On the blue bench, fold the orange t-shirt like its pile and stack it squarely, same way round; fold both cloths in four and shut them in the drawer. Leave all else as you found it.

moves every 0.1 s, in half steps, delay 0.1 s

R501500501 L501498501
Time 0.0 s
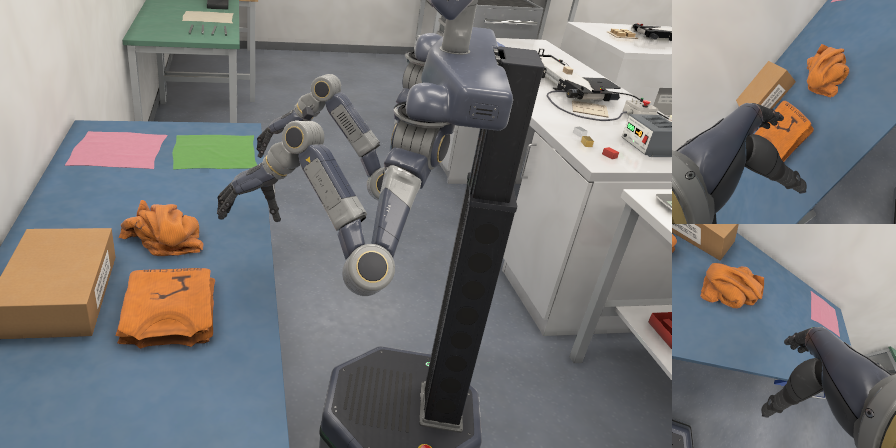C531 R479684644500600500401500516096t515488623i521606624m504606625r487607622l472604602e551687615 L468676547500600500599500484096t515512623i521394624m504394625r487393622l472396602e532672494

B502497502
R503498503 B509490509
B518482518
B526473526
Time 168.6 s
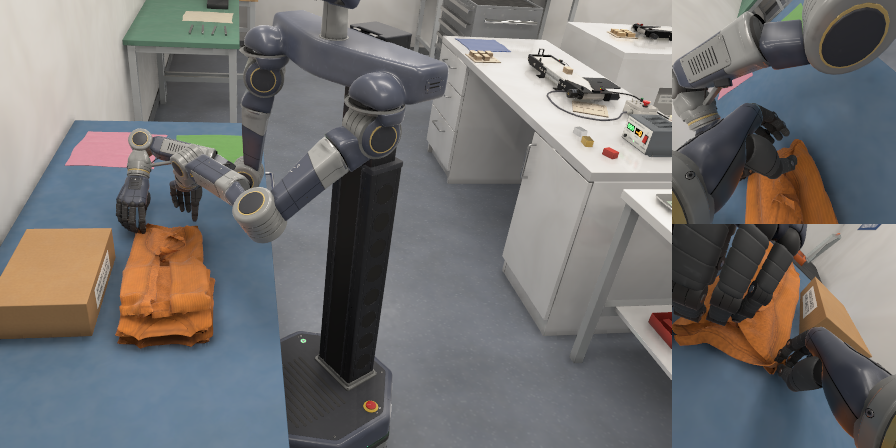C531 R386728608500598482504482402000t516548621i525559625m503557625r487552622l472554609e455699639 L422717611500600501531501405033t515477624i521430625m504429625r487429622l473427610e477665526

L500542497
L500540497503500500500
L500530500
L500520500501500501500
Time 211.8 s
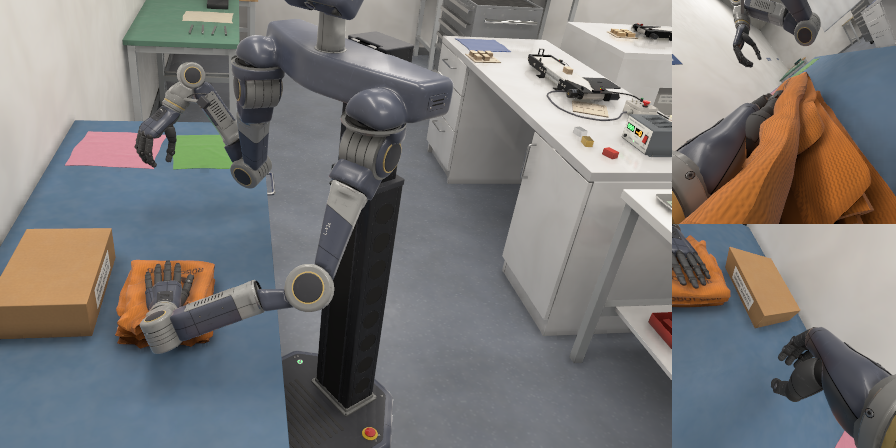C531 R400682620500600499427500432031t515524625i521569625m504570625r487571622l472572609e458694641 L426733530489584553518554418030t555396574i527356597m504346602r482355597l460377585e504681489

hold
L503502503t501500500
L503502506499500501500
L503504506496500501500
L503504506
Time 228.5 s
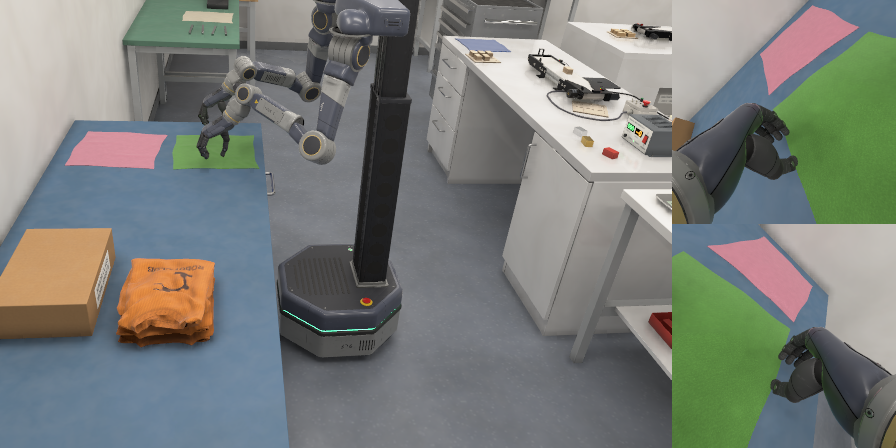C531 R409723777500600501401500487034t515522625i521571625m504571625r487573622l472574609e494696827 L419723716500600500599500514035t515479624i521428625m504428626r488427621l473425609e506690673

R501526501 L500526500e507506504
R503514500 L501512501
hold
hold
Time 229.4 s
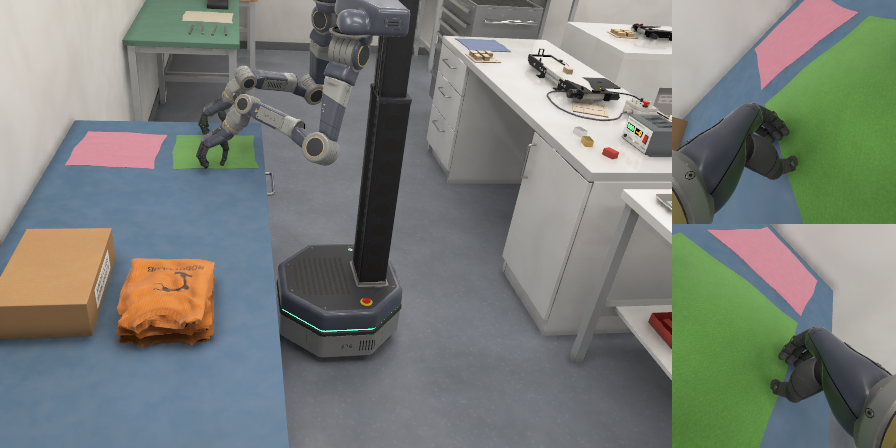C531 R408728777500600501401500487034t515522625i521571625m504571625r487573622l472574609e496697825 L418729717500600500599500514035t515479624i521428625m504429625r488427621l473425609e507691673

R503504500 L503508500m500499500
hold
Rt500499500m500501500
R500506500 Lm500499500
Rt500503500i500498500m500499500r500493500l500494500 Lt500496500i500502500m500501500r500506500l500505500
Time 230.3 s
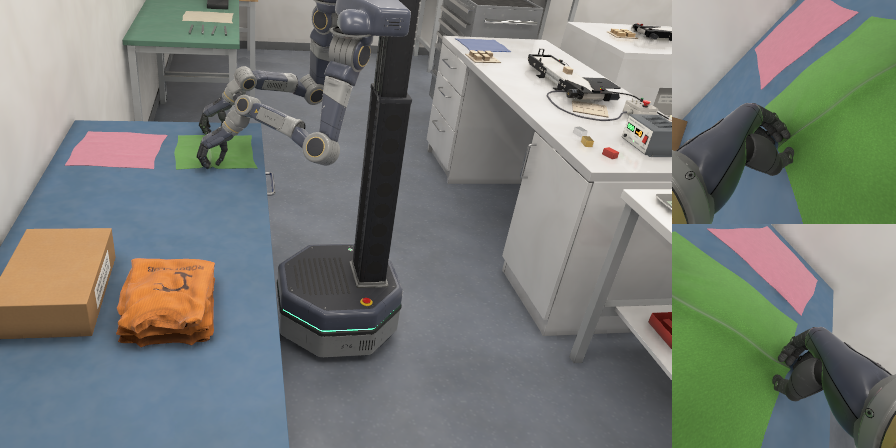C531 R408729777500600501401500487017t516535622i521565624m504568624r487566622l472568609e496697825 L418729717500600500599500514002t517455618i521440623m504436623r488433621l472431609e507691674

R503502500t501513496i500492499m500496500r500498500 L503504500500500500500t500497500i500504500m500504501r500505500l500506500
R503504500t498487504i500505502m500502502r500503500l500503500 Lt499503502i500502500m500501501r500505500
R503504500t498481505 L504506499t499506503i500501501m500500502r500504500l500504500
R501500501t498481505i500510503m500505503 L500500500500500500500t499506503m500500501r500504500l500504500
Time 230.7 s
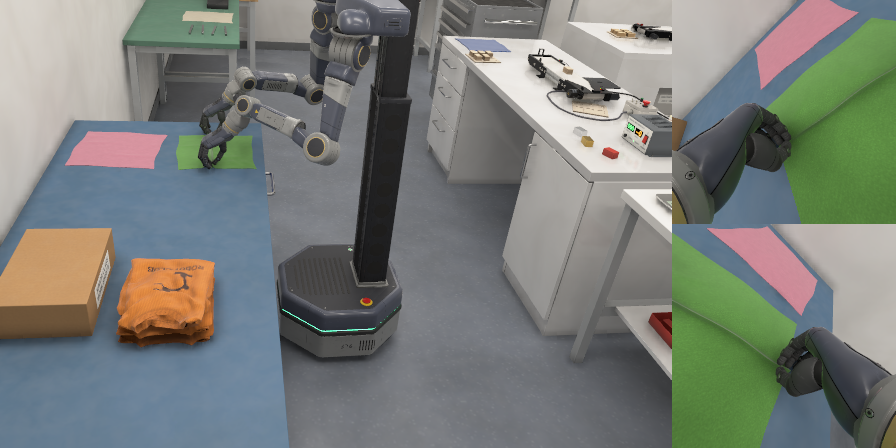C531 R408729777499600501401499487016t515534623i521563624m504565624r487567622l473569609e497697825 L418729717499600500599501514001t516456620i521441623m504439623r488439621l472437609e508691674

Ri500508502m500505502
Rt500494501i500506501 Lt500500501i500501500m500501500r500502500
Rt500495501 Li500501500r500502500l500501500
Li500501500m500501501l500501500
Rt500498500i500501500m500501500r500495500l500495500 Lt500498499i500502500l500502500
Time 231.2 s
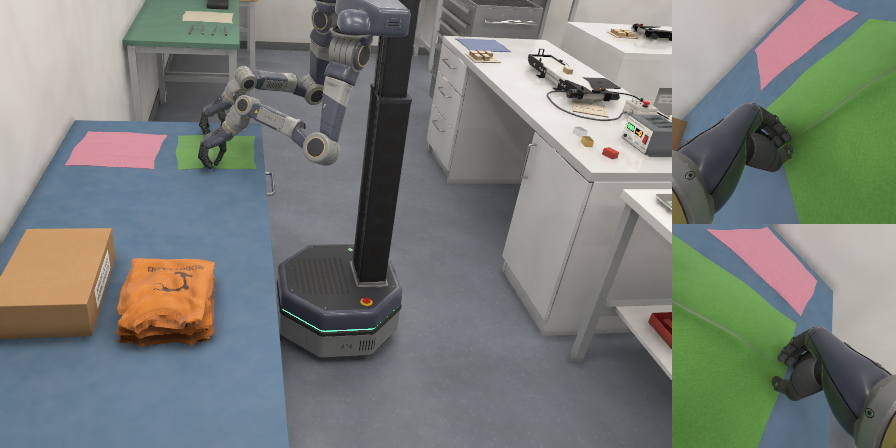C531 R408729777499600501401499487026t515527624i521569626m504568625r487568622l472570609e496697825 L418729717499600500599501514003t516459622i521442624m504440624r488443621l472440609e507691674

Rt501509498i500494499m500497499r500493500l500493500 L503504500m500501500r500501500
Rt502519494i500488497m500494498 L503506500t500499500m500501500r500501500l500502500
Rt503528490i500484495m500492497 Lt500501501i500500501m500500501
Rt502521492i500488496m500494498 L503506500t500502501i500499501m500499501r500501500
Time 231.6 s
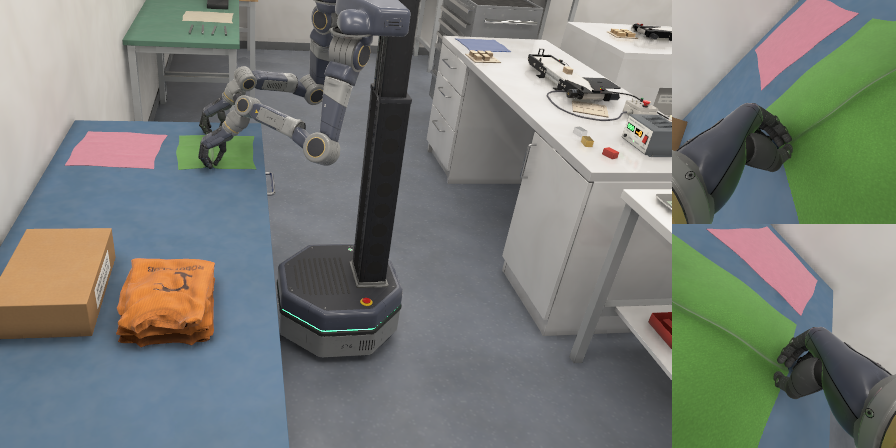C531 R408729777500600501401500487001t517544619i521558623m504562623r487562622l472563609e496697825 L418729717499600500599501514001t516459622i521443624m504442624r488444621l472443609e508691674

Rt501508498i500495499r500498500l500498500 L503508500t500503501m500499501r500501500
R501502499t500501501i500497500m500499501 Lr500502500l500501500
Rt500497502i500498500m500500501r500497500l500497500 Lt500503501i500498501
Rt499495502i500498500m500500501r500497500l500497500 L503506500t500503501
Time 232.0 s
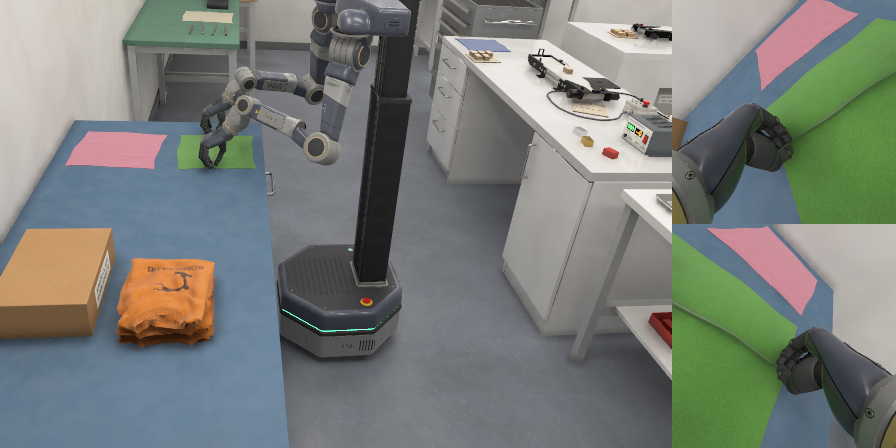C531 R408729777499600501401499487000t516546620i521559624m504560624r487560622l472561609e496697825 L418729717498600500599502514003t516461623i521444624m504442624r488446621l472443609e508691674

Rt499494503i500499501m500500501r500497500l500497500 L503508500
Rt499494502i500500501 L503508500t500503501i500498501m500499501
R503504500t500494502i500502501m500501501r500501500l500501500 Li500497501r500498500l500498500
Rt500494502i500503501r500503500l500503500 Li500498501m500498501
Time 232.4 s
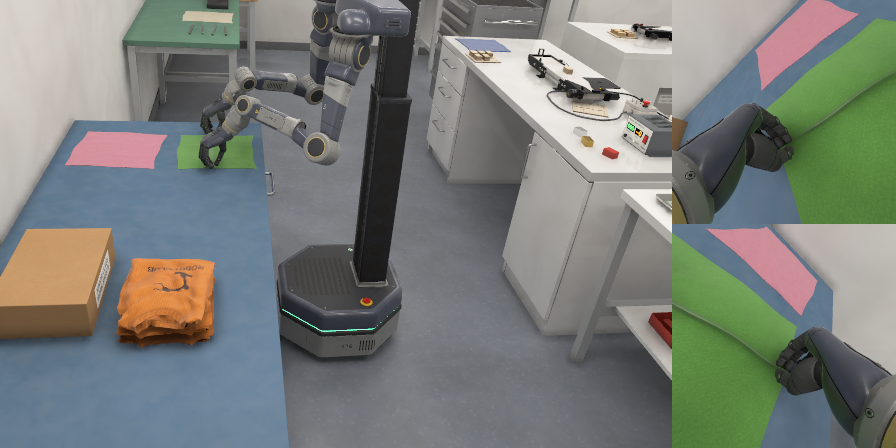C531 R408729777499600500401499487005t515539623i521557624m504559624r487557622l472559609e496697825 L418729717498600500599501514004t516462623i521443625m504442624r488446621l472443609e508691674

Rt500494502i500503501m500501501r500504500l500504500 Lt500496499i500501500m500500501r500500501l500501500
Ri500503501 L503506500t501491498i500504499m500501500r500501500
Rt500494501i500503501 Lt501489496i500505498m500502499
Rt500497501m500501501r500497500l500497500 L503508500t501488496i500506498m500503499r500502500
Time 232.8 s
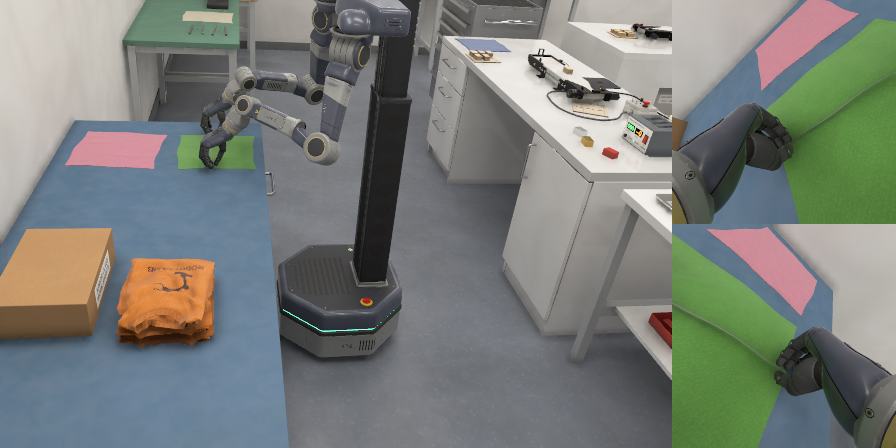C531 R408729777499600501401499487008t515537623i521559625m504560625r487561622l472563609e496697825 L418729717499600500599501514000t516459623i521444624m504443624r488446621l472444609e508691674

Rt500505499i500498500m500499500r500494500l500495500 Lt501488495l501501500
Rt501514496i500494498m500497499 Lt501488495i500507497
R501504501t502520492i499490496m500495498
R501504501t503520491i499489496m500494498l501498500 Lt501485494i499509497m500503499
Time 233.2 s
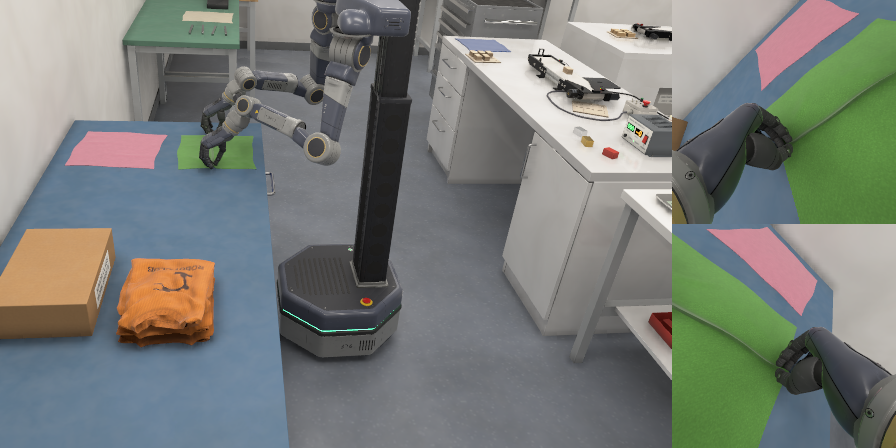C531 R408729777499600501401499487000t516543622i521556624m504558624r487555622l472558609e496697825 L418729716499600500599501514000t516458622i521444624m504444624r488447622l473445609e508691674

Rt503522489i499488495m500494498 Lt502479490i499512495m500505498
R501504501i500487495 Lt503477489i499514495
Rt503521490r500499500l500499500
R501506501t503519491i499488496r500498500 Lt502478490i499513495
Rt502516493i499489497l500499500 Lt502480491r500501500l500501500
Rt503520490i499487495m500495498l500499500 Lt503475488i499516494m501505498
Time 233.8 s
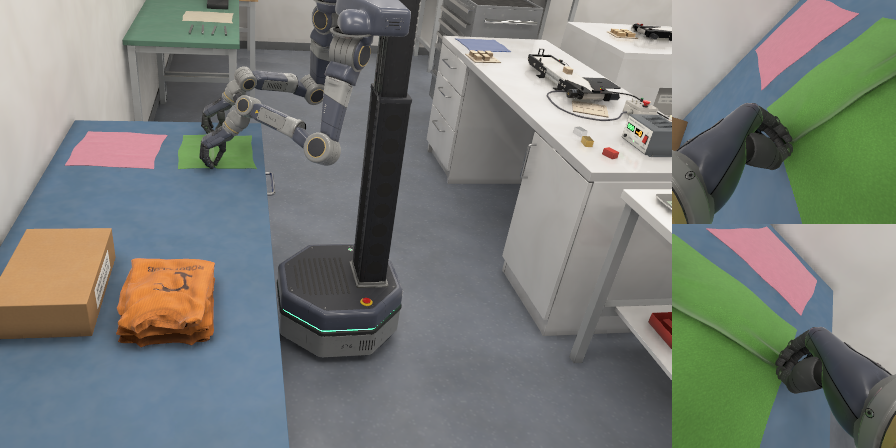C531 R408729777499600500401499487000t515544622i521556624m504555624r487553622l473556609e496697825 L418729717498600500599501514000t516458622i521444624m504446624r488447622l473445609e508691674

R501506501t505530483i499481492m501493497l500499500 Lt504468482i499520492m501507497
Rt505531482i498481491m501492497r500499500l500499500 Lt505467481i499521491m501508497
R501504499 Lt505466480m500508496r500501500l500501500
Rt506531481i499480490m500492496l500499500 Li499522490m500508496
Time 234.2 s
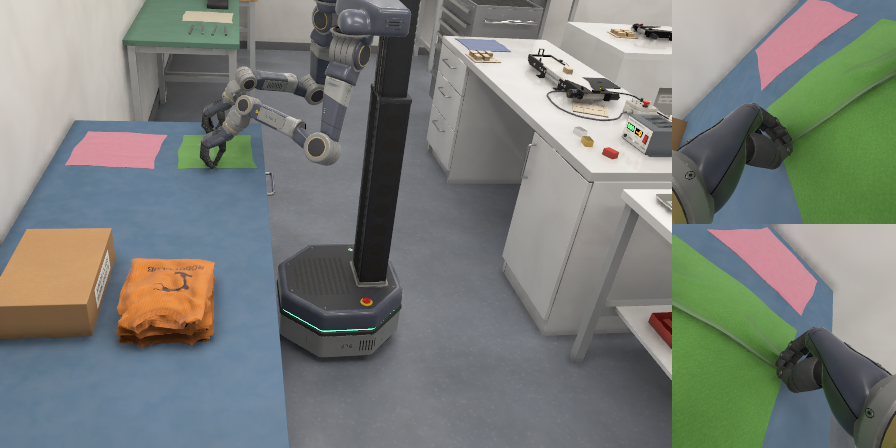C531 R408729777499600500401499487000t516546621i523555625m504554624r487553622l473555609e496697825 L418729717498600501599501514000t515458623i520444625m505447624r488448622l473446609e508691674

Ri496480491m500491496r500499500l500499500
Rt505530482 Lt505465480r500501500l500501500
Rl500499500
Rt506531481i498479490r500499500l500499500 Lt504465479
Rm501491496 Lm500508496
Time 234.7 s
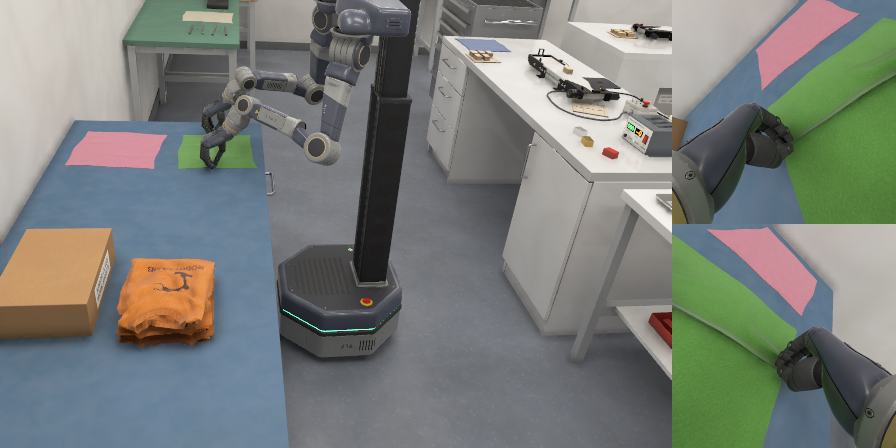C531 R408729777499600500401499487000t514547621i521555625m504554624r487551622l472553609e496697825 L418729716498600500599501514000t517457623i523444625m504448623r488449622l472448609e508691674

Ri498479490l500499500
hold
Lr500501500l500501500
Li496523490
R501500501 L501502501
R501490501 L501494501
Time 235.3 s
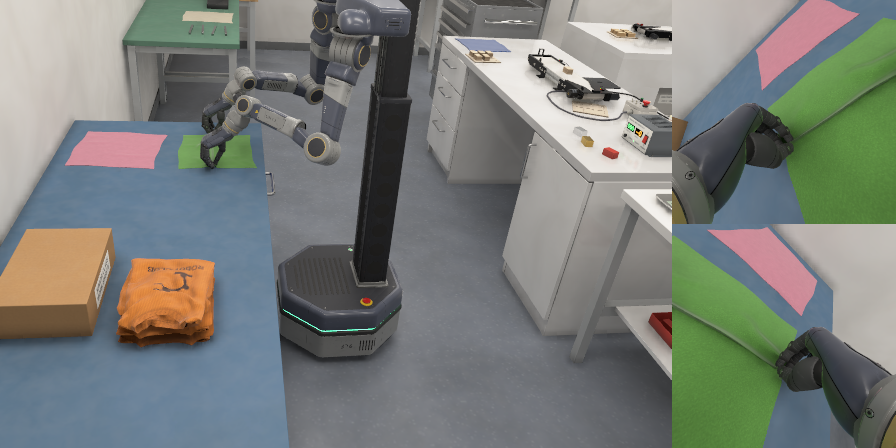C531 R408729777499600500401499487000t514547621i521555625m504554624r487551622l472552609e496697825 L418729716499600500599501514000t517458623i523444625m503449623r488450622l472448609e508691674

R501476501 L501480501t503464479
R501460501 L503462500499500499500
R503448503 L504448501
R501442501499498499500 L501442501500500497500m502507497
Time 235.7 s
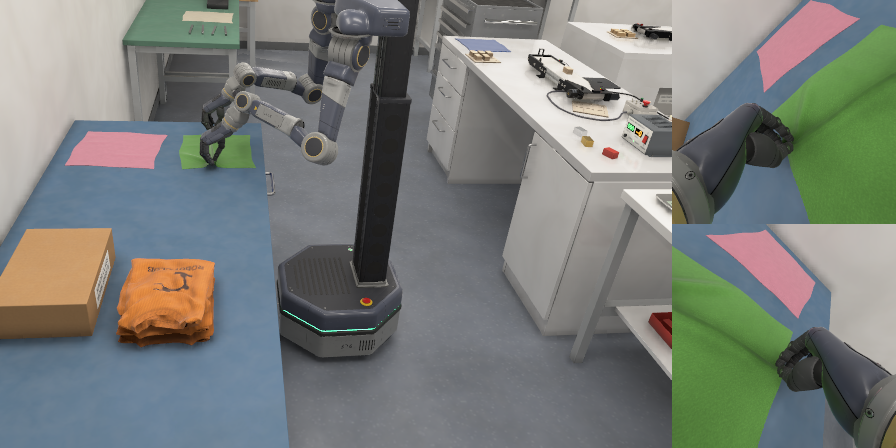C531 R408723777500600501401500487000t514547621i521555625m504554624r487551622l472552609e493696827 L418723717500600500599500514000t518456623i523443626m503449623r488450622l472449609e504690673

R500440500 L499442499e463478484
R500440500500500500500 L499440499e464478482
R500440500 L499440499i496524488e466478486
R499442501 L497440500
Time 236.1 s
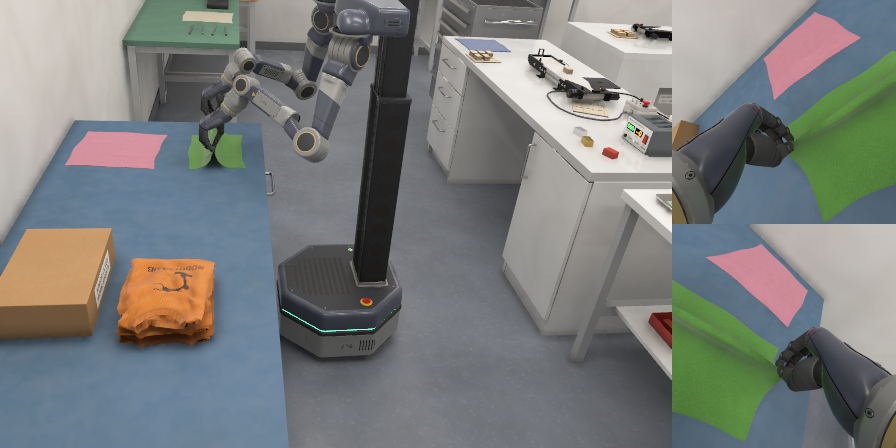C531 R408709777500600500401500486000t514547621i521555625m504554624r487551622l472552609e484692830 L417710716501600500599499514000t518456623i523443626m505449624r488450622l472449609e497685669

R496444501 L493444499
R490448499e449472512 L489448497i497525488
R483454497 L480454498
R474460498 L473460496
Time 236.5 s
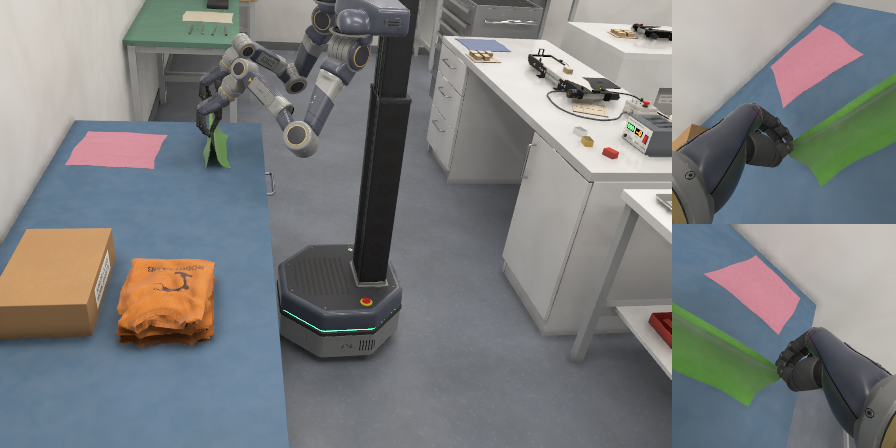C531 R406697777500600500401500486000t514547621i521555625m504554624r487551622l472552609e473687832 L415698716501600500599499514000t518456623i522443626m505449624r488450622l472449609e489679668

R474470498 L473468496
R480478498 L479478496
R490486499 L490488499
L499494499
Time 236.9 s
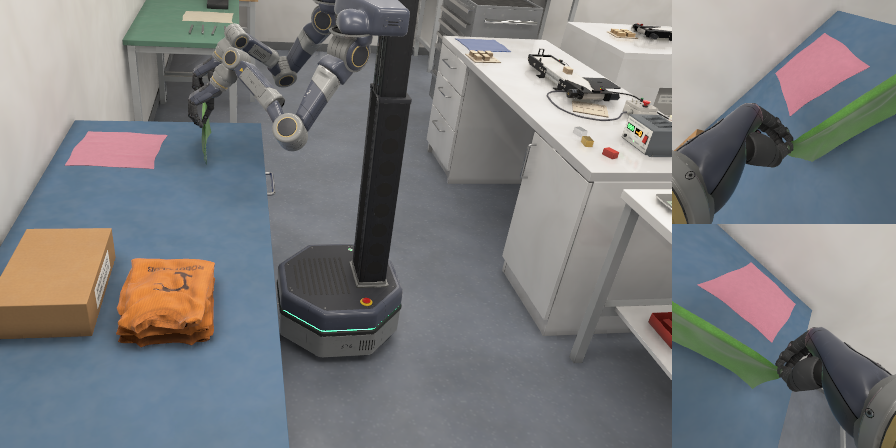C531 R401691776500600500401500486000t514547621i521555625m504554624r487551622l472552609e467683832 L409692715501600500599499514000t518456623i522443626m505449624r488450622l472449609e483676668

hold
hold
hold
hold
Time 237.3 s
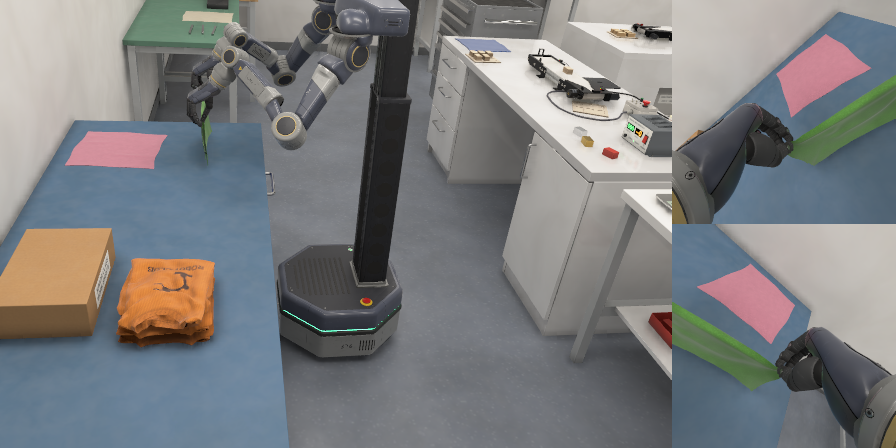C531 R401691776500600500401500486000t514547621i521555625m504554624r487551622l472552609e467683832 L409691715501600500599499514000t518456623i522443626m505449624r488450622l472449609e483676668

hold
L501502499
R500500500 L503502497
hold
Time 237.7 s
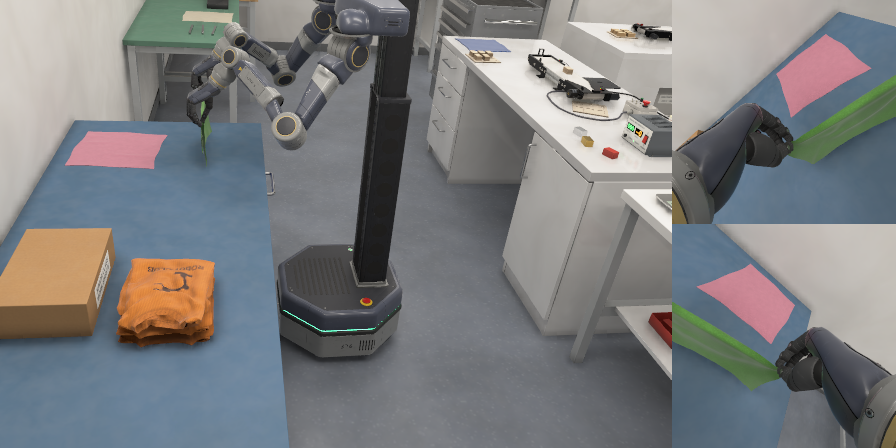C531 R401691776500600500401500486000t514547621i521555625m504554624r487551622l472552609e467683832 L409692715501600500599499514000t518456623i522443626m505449624r488450622l472449609e484676668

hold
hold
hold
hold
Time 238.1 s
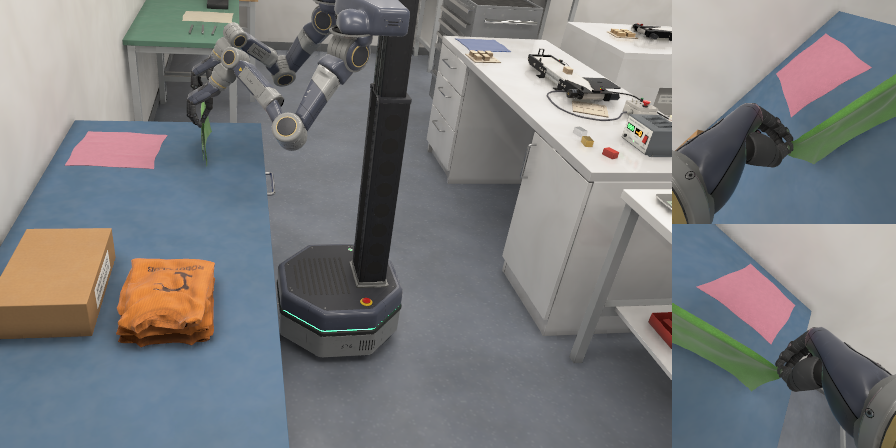C531 R400691776500600500401500486000t514547621i521555625m504554624r487551622l472552609e467683832 L409692715501600500599499514000t518456623i522443626m505448624r488450622l472449609e484676668

hold
hold
hold
hold
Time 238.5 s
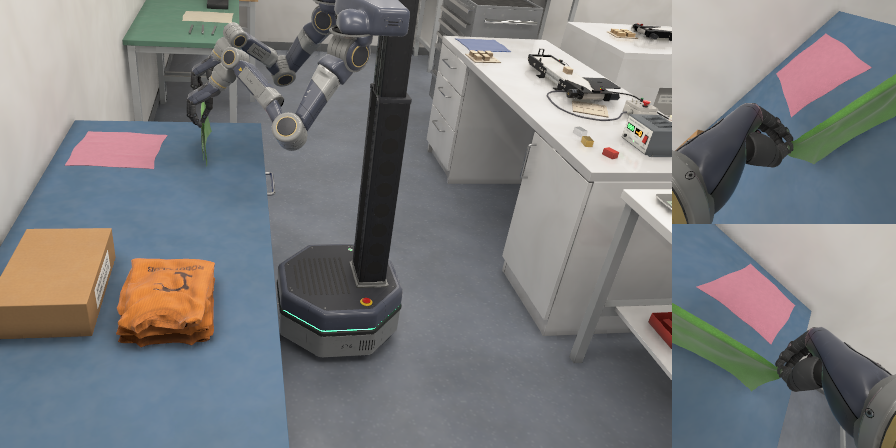C531 R400691776500600500401500486000t514547621i521555625m504554624r487551622l472552609e467683832 L409692715501600500599499514000t518456623i522443626m505448624r488450622l472449609e484676668

hold
hold
hold
hold
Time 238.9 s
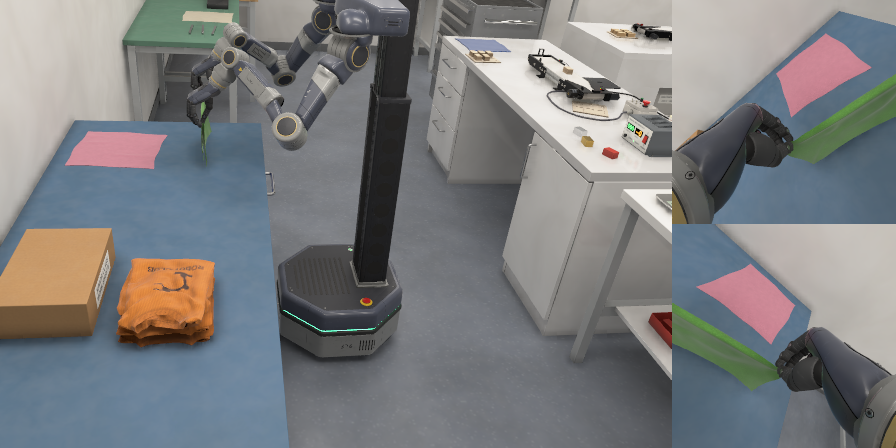C531 R400691776500600500401500486000t514547621i521555625m504554624r487551622l472552609e467683832 L409692715501600500599499514000t518456623i522443626m505448624r488450622l472449609e484676668

hold
hold
hold
hold
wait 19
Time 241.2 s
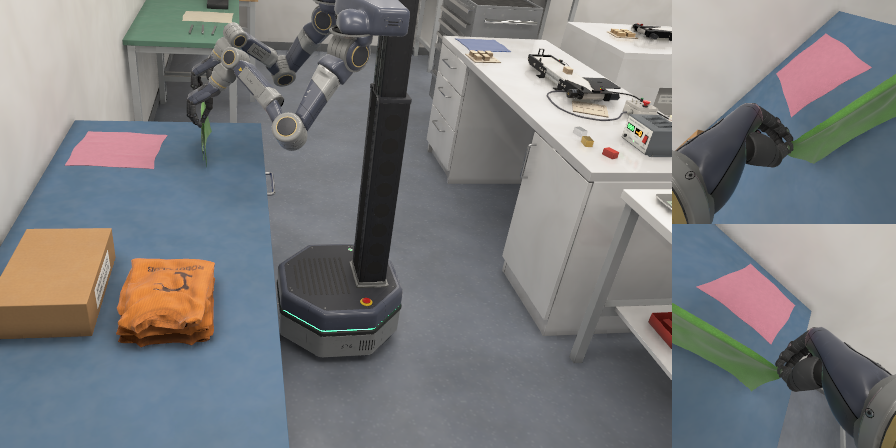C531 R400691776500600500401500486000t514547621i521555625m504554624r487551622l472552609e467683832 L409692715501600500599499514000t518456623i522443626m505448624r488450622l472449609e484676668

hold
hold
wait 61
Re501506493
R503498500e508516477
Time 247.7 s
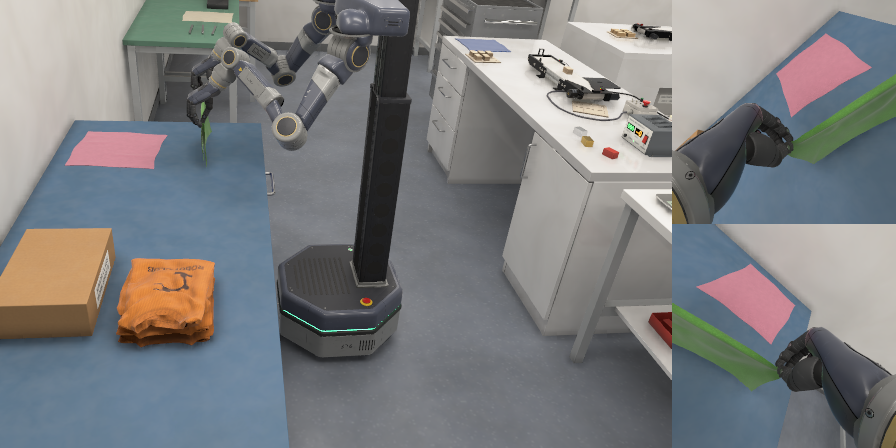C531 R400691776500600500401500486000t514547621i521555625m504554624r487551622l472552609e467683831 L409692715501600500599499514000t518456623i522443626m505448624r488450622l472449609e484676668

Re512520467
Re515518464
R503500500e514518466
R507504501500500503500e517516477 L507502501500500503500
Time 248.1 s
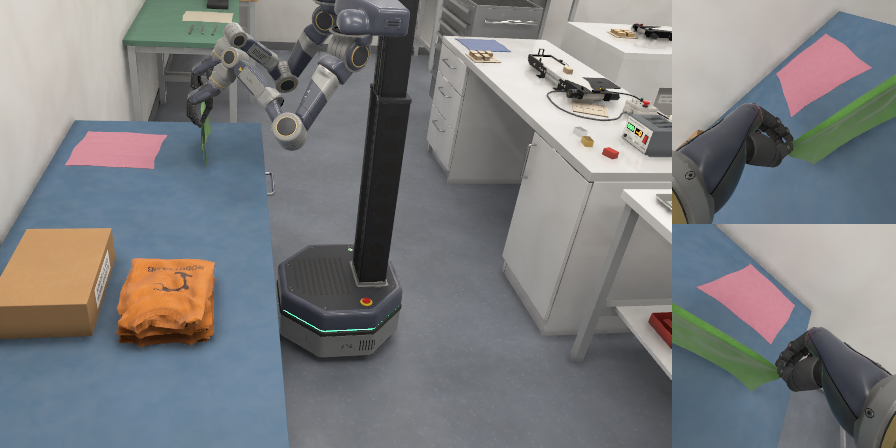C531 R400691776500600500401500486000t514547621i521555625m504554624r487551622l472552609e470687824 L409692715501600500599499514000t518456623i522443626m505448624r488450622l472449609e484676668

R513508501 L513506501499500504500
R520514502500500506500 L523512502499500507500
R527520504499500510500 L533518504499500510500e540524496
R533526506499500510500 L537524505499500510500
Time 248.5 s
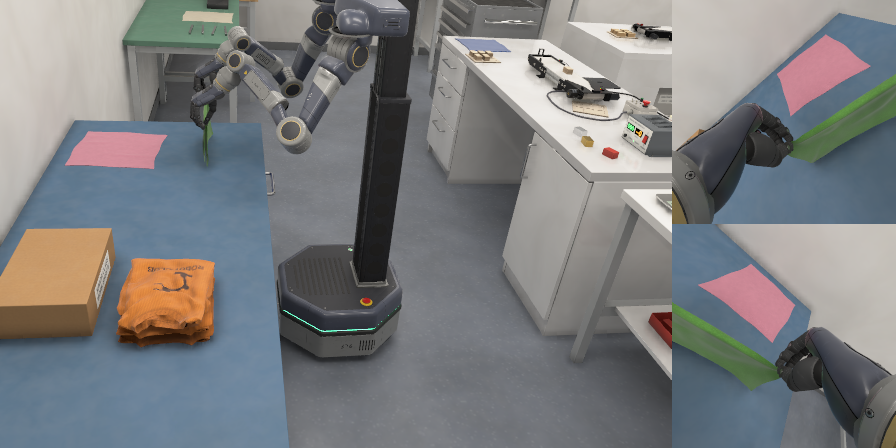C531 R404695776496600500401496486000t514547621i521555625m504554624r487551622l472552609e478692823 L413695715496600499599504514000t518456623i522443626m505448624r488450622l472449609e490680668

R535530506499500507500 L537528505499500507500
R537534505500500506500 L537532505499500507500
R535534504499500507500 L535534504499500507500
R534532505499500507500 L535534504499500507500
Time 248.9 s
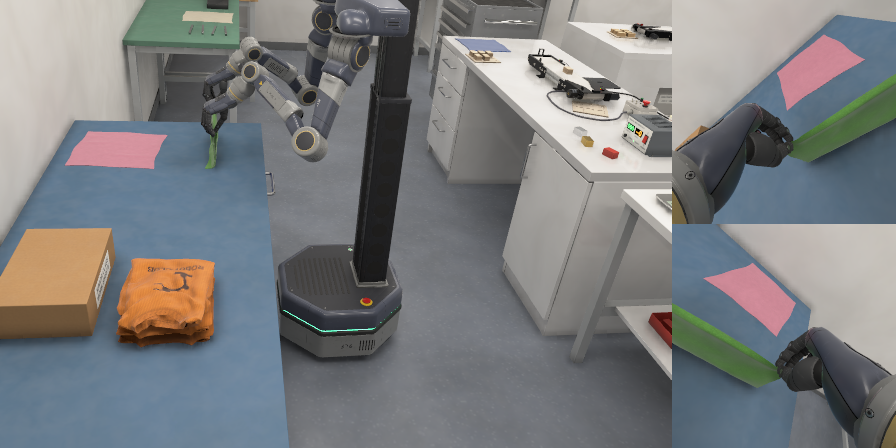C531 R411702777490600499401490486000t514547621i521555625m504554624r487551622l472552609e495698819 L421702716490599498598510514000t518456623i522443626m505448624r488450622l472449609e502687670

R535534506500500506500 L537534505499500507500e561524512
R537534505499500507500 L535534504497500506500e560518510
R537532505500500508500 L535534504499500504500e561514509
R535532506500500508500 L535532506500500506500e557504499
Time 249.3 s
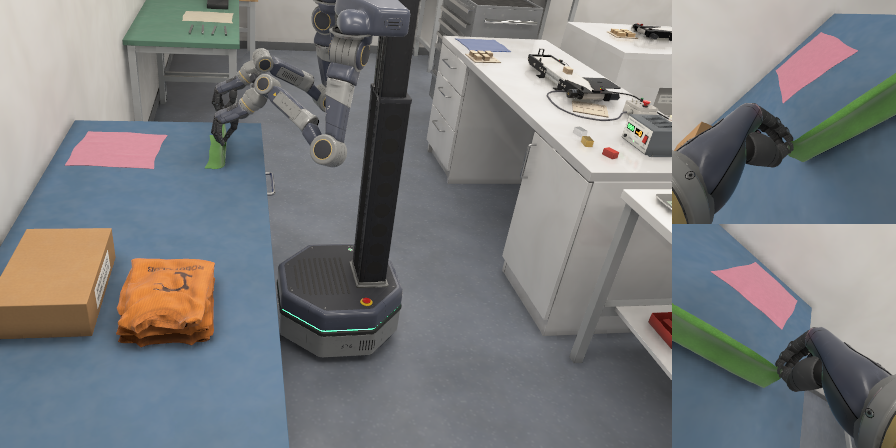C531 R419709778485599498402485486000t514547621i521555625m504554624r487551622l472552609e516699809 L428710717485599498598515514000t518456623i522443626m505448624r488450622l472449609e516692673

R535532506499500507500 L535530506499500507500e546494481
R537532505499502507500 L537532505497500509500e535484467
R538530504499500510500 L540532505499500510500e530480460
R540530505500500511500 L540530505499500510500
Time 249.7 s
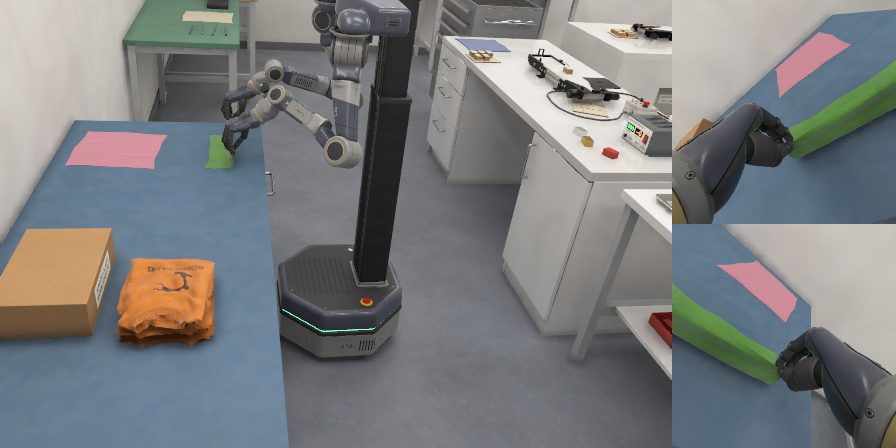C531 R427717779479598497403479486000t514547621i521555625m504554624r487551622l472552609e536693798 L436717719478597497597522514000t518456623i522443626m505448624r488450622l472449609e525689666

R540530508499500510500e573464493 L541530506499500510500
R540528508497500511500e565466513 L541530506497500509500
R540528508499500510500e561464512 L540528508499500507500e502476469
R537524508500500508500e551466505 L538524506499500507500e484472465
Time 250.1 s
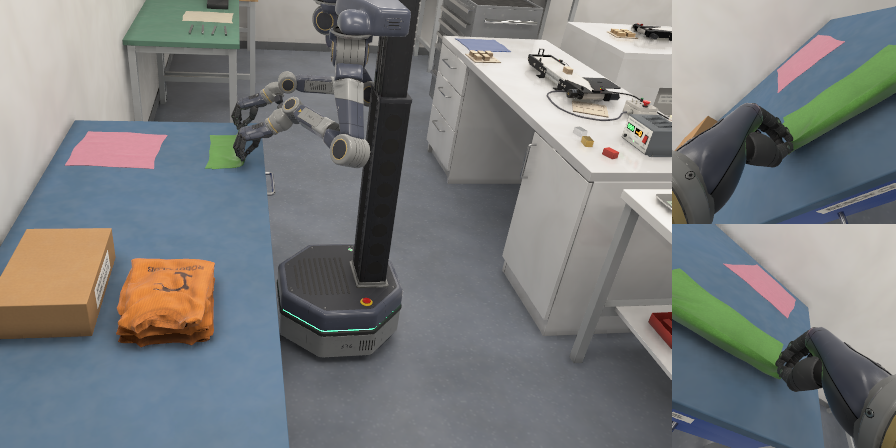C531 R435723781471596496405471487000t514547621i521555625m504554624r487551622l472552609e551685798 L445723720471596496595529513000t518456623i522443626m505448624r488450622l472449609e528684659

R533520506499500507500 L537522505499500507500e438460454
R527516504500502506500 L533522504e377442451
R520512502499502504500 L523514502e337430470
R511508503 L506502503500500503500e350436497
